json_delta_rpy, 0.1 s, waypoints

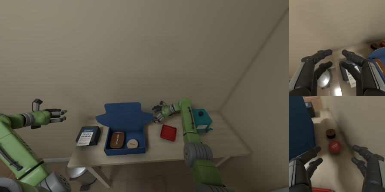R 656 -47 96, 15 76 -63, 98 -20 -1, 80, tips 18 -48 146, 18 48 147, -18 48 146, -18 -49 146. L 502 503 262, 75 -13 -64, -17 -98 0, 24, tips 18 20 146, 18 -20 146, -18 -19 146, -18 20 146. Base. Camera 119 4 731, 77 3 -64, 4 -100 0

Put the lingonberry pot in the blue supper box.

{"right": {"position": {"x": 4.4, "y": 58.0, "z": -44.4}, "rotation": {"roll": 0.0, "pitch": -0.4, "yaw": -1.0}, "grip": 0.65, "thumb": {"thumb_x": 0.0, "thumb_y": -0.8, "thumb_z": 0.9}, "index": {"index_x": 0.0, "index_y": 0.6, "index_z": -0.2}, "middle": {"middle_x": 0.0, "middle_y": 0.3, "middle_z": 0.0}, "ring": {"ring_x": 0.0, "ring_y": -0.5, "ring_z": 0.4}}, "left": {"position": {"x": 0.4, "y": -0.4, "z": -0.1}, "rotation": {"roll": -0.1, "pitch": -0.1, "yaw": -0.2}, "thumb": {"thumb_x": 0.0, "thumb_y": -0.4, "thumb_z": -0.2}, "index": {"index_x": 0.0, "index_y": 0.5, "index_z": -0.3}, "middle": {"middle_x": 0.0, "middle_y": 0.4, "middle_z": -0.3}, "ring": {"ring_x": 0.0, "ring_y": 0.0, "ring_z": 0.1}}, "base": {"forward": -0.1, "left": 0.1, "turn_left": 0.0}}
